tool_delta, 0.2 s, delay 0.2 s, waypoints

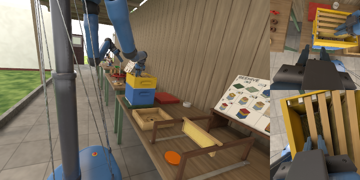R 46 223 1261, -13 91 38, 94 0 33, 20. L -134 98 1349, 62 77 16, 25 0 -97, 36. Base. Camera 1227, 3 29 96, 100 -9 0

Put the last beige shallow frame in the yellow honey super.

R504500492499500501508 L500500500 B500500500
